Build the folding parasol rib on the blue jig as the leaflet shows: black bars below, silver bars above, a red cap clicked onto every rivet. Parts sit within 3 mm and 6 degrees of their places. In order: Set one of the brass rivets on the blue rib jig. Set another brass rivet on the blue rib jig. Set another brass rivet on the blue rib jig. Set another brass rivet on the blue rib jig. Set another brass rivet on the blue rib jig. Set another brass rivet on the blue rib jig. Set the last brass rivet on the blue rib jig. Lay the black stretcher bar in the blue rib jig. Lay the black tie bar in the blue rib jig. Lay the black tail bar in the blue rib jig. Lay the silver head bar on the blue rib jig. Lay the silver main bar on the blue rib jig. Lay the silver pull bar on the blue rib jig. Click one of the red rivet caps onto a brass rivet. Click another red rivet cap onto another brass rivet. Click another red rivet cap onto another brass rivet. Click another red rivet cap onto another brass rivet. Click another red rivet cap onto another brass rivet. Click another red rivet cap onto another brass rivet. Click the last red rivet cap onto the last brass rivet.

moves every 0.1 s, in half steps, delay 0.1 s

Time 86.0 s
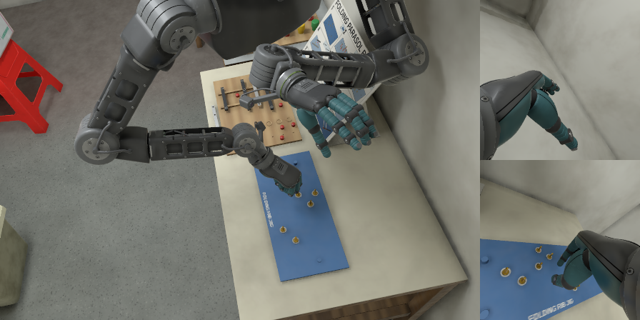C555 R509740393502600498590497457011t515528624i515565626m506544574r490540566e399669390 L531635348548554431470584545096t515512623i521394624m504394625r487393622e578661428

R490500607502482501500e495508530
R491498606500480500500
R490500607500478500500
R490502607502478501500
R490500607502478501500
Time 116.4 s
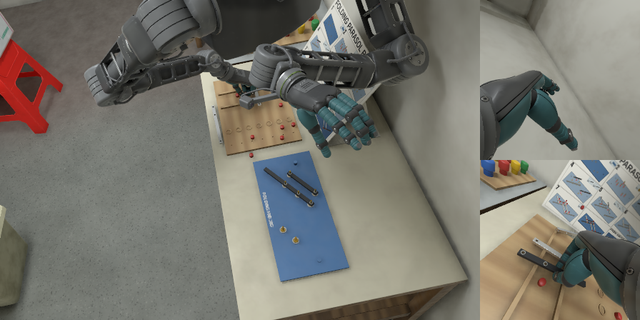C555 R478753500500600501599500517001t515534624i516557626m507544571r490540563e395669436 L531635348548554431470584545096t515512623i521394624m504394625r487393622e578661428

R500470500
R499478502
R499488502
R500494500
hold
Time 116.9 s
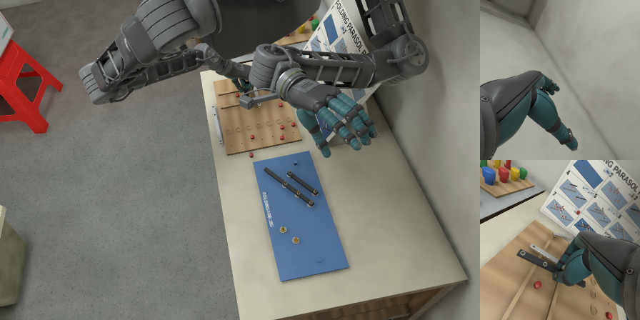C555 R478747500500600501599500517002t515534625i516557626m507544568r490541561e393667436 L531635348548554431470584545096t515512623i521394624m504394625r487393622e578661428

hold
R502484491
R507470477498498499500
R513468451
R518476426500496500500e490502447
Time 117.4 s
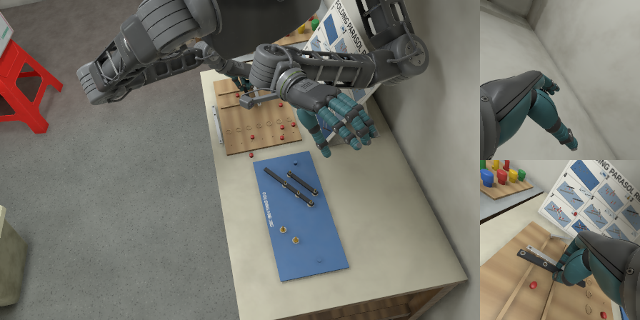C555 R479743498501600500598499517002t515534625i516557626m507544568r490541561e392666434 L531635348548554431470584545096t515512623i521394624m504394625r487393622e578661428

R524482407502496501500e495506432
R527488397500494500500
R527494394500492500500
R527498394501490498500
R527500394501490498500
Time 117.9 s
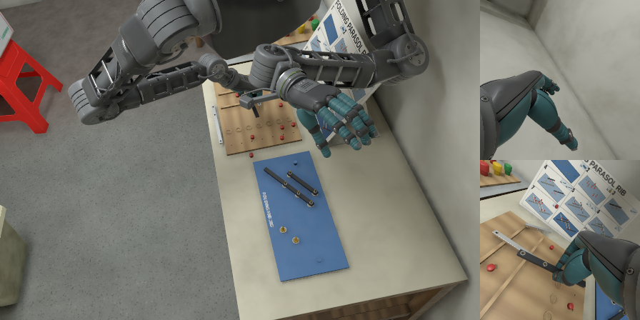C555 R485739474500600500597500522002t515534625i516557626m507544568r490541561e390667417 L531635348548554431470584545096t515512623i521394624m504394625r487393622e578661428

R527500394501490498500
R528500396503488500500
R527502394502486501500
R527500394502484501500
R527500394503484500500
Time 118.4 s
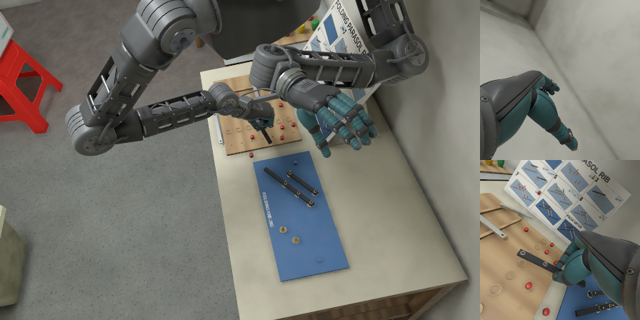C555 R493739445501600502594499533001t515534625i516557626m507544568r490541561e395665393 L531635348549554431470584545096t515512623i521394624m504394625r487393622e578661428

R527500394503484500500
R527502394503484500500
R528502396503484500500
R528500396503484500500
R526500396503484500500
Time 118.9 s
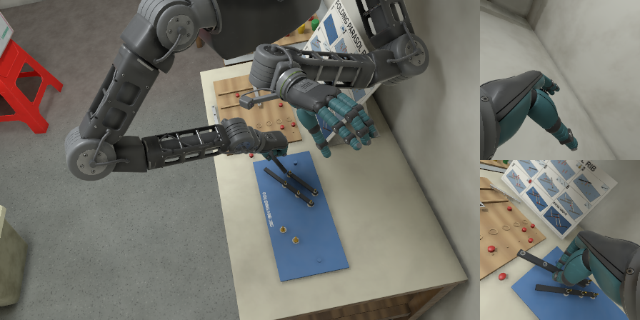C555 R501739416500600504588498547001t515534625i516557626m507544568r490541561e403658371 L531635348549554431470584545096t515512623i521394624m504394625r487393622e578661428

R526502396503486500500
R527502394502486501500
R528500396502488501500
R530498394503490500500t502507498i501493498r500500499
R528502396503490500500
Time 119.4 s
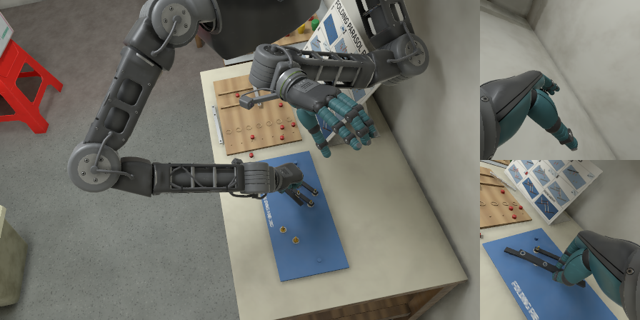C555 R509739387499600505581498558001t515534625i516557626m507544568r490541561e411652359 L531635348549554431470584545096t515512623i521394624m504394625r487393622e578661428

R528504396503490500500e541504477
R527508400500492500500
R524512410500494500500
R518518429500496500500
R513522451
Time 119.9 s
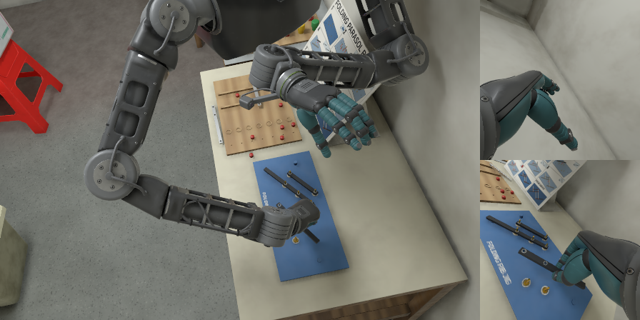C555 R516740360499600507576496564001t516534625i516557626m507544568r490541560e422654354 L531635348549554431470584545096t515512623i521394624m504394625r487393622e578661428

R509524468499498502500
R503524484
R501522496
R499518502
R499512502
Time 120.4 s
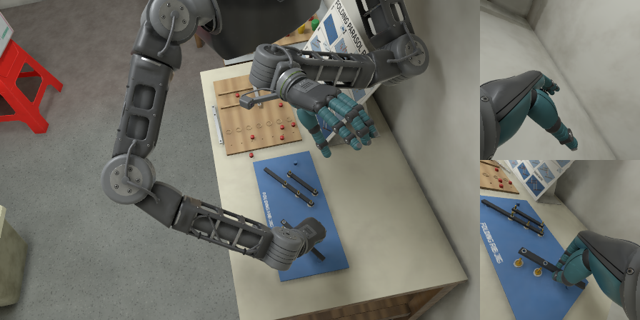C555 R518746352498600507575497566001t516534625i516557626m507544568r490541560e428658354 L531635348548554431470584545096t515512623i521394624m504394625r487393622e578661428

hold
hold
R500500500
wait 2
R500500500501496498500
R500502500503492497500
R500502500501492498500
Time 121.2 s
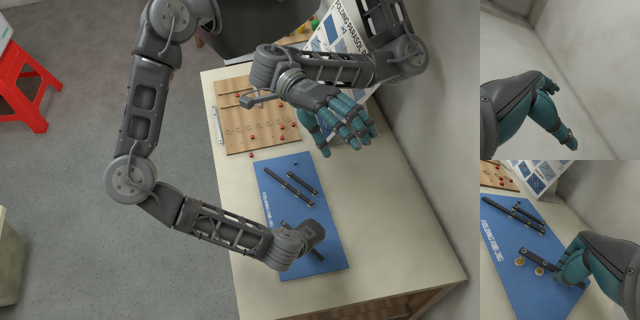C555 R518748352499600507575496566001t516534625i516557626m507544568r490541560e429659354 L531635348548554431470584545096t515512623i521394624m504394625r487393622e578661428

R500502497501492498500
R500502497
R500504500
R502506501
Rt500506498
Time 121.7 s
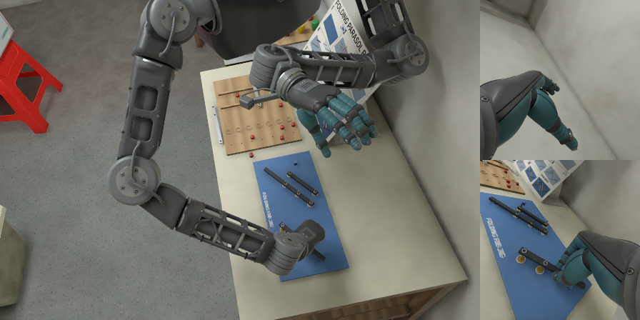C555 R518749352500600508571495570001t516534625i516557626m507544568r490541560e430660354 L531635348548554431470584545096t515512623i521394624m504394625r487393622e578661428

R503504500
R503506500
R502508501
R500506500
R498504499
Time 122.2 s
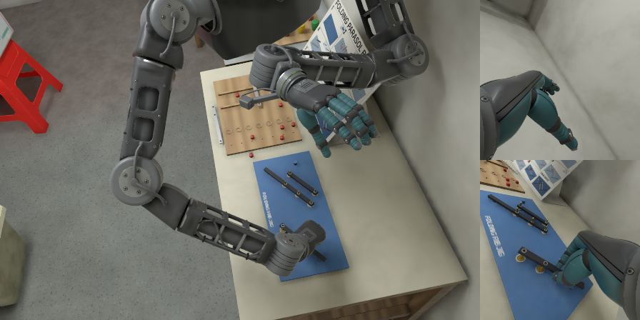C555 R518751352500600508571495570002t515534624i516557626m507544568r490541560e431661355 L531635348548554431470584545096t515512623i521394624m504394625r487393622e578661428

hold
hold
hold
R500504500
R500510500
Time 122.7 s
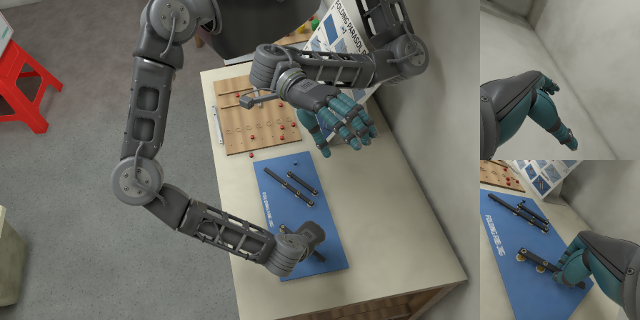C555 R518751352500600508571495570002t515534624i516557626m507544568r490541560e431661355 L531635348548554431470584545096t515512623i521394624m504394625r487393622e578661428

R500514500
R500514500
R500512500
R500510500t500505499i501494498
Rt500502500i500498500
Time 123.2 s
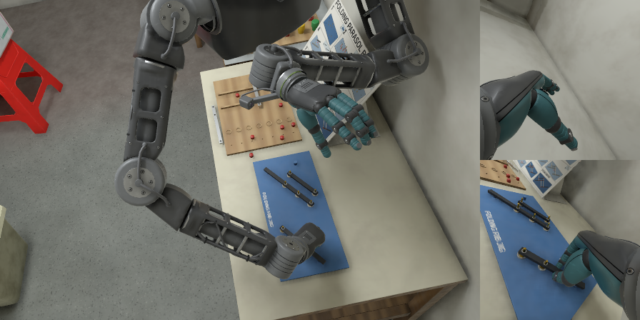C555 R518754352500600508571495570002t515534624i516557626m507544568r490541560e433662356 L531635348548554431470584545096t515512623i521394624m504394625r487393622e578661428

Rt500499500i500501500
Rt500497500i500503500
Rt500495499i499505499
Rt500492500i499510499m500500502r500499503
Rt500497500i499507499r500499504
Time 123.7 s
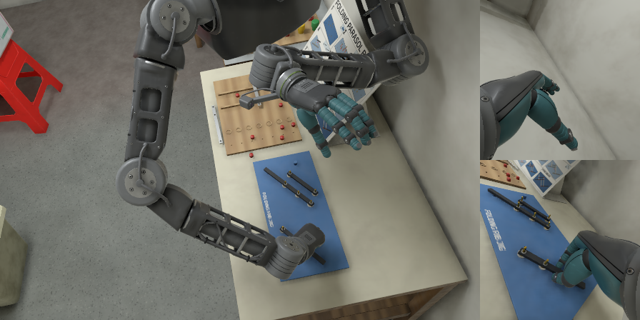C555 R518755352500600508571495570006t515531625i516559626m507544568r490541560e433663356 L531635348548554431470584545096t515512623i521394624m504394625r487393622e578661428

Ri500504500m500501503r500499505
R500498500m500500502
R500490500i500499500m499500502r500500502
R500478500m499500502e492484491
R500468500m500500502
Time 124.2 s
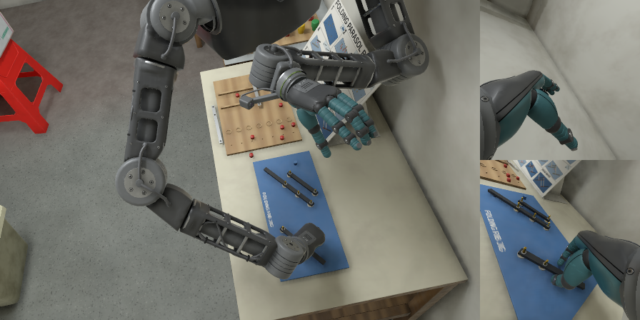C555 R518754352500600508571495570013t515528625i515566626m507544571r490540565e433662356 L531635348548554431470584545096t515512623i521394624m504394625r487393622e578661428

R498466499m500500502
R499472502
R499480502m500500501
R500490500
hold
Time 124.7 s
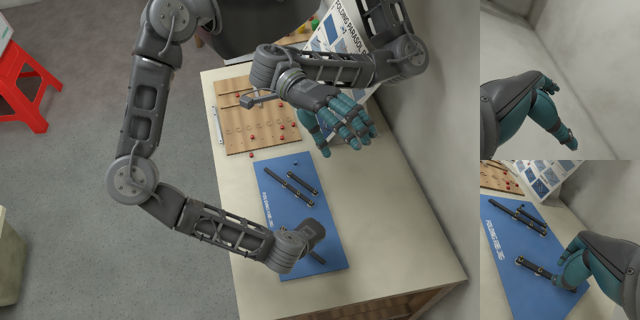C555 R518746352500600508571495570012t515528625i515566625m506544573r490540566e429658354 L531635348548554431470584545096t515512623i521394624m504394625r487393622e578661428

Rm500500501
hold
R500498503t500501500
R500486513t500506499i500495499m500500499
R499476528t500501500i500499500m499500500
R499474554t500505499i500496499m500500499
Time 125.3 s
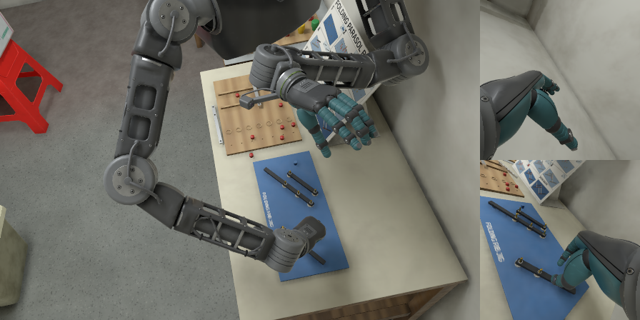C555 R518745353500600508571495570010t515529624i515565625m506544574r490540566e429658354 L531635348548554431470584545096t515512623i521394624m504394625r487393622e578661428

R501480579500498503500t500498500i500501500m500500501
R499486599
R500490608e488498505
R498494611502498501500
R500496611
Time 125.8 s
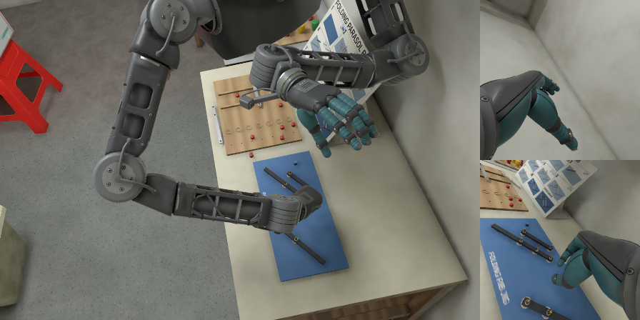C555 R518740375498600508570496571009t515530624i515564625m506544575r490540566e424656355 L531635348548554431470584545096t515512623i521394624m504394625r487393622e578661428

R502500612502498501500
R499500612502498504500
R500498611
R500498611503498503500
R500500611503496503500
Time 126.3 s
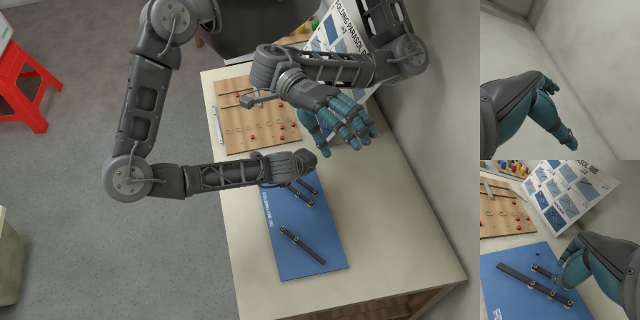C555 R518740405496600508569497572010t515529624i515564625m506544575r490540566e425662358 L531635348548554431470584545096t515512623i521394624m504394625r487393622e578661428

R500500611500496503500
R500498611500498503500
R500498611502498504500
R500500611502498504500
R502500612500498503500
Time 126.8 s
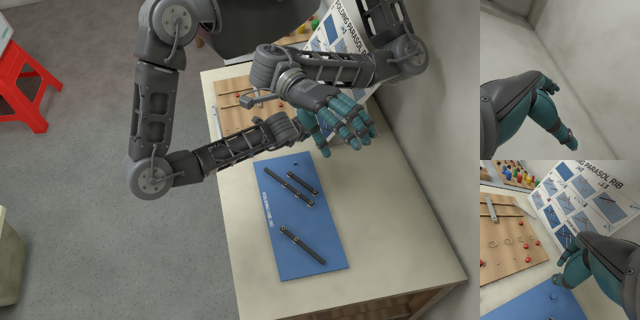C555 R517740435492599510568498574010t515529624i515564625m506544575r490540566e431674367 L531635348548554431469584545096t515512623i521394624m504394625r487393622e578661428

R499498612500498503500
R500498611500496503500
R500500611500498503500
R500500611502498501500
R500500611502498501500
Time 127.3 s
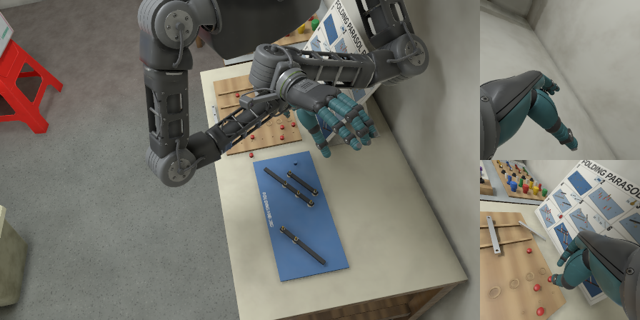C555 R517740466489599510566500575010t515529624i515564625m506544575r490540566e440687384 L531635348548554431470584545096t515512623i521394624m504394625r487393622e578661428

R500500611
R500504611502500501500e533524578
R500508608
R500516592
R499522575500498500500
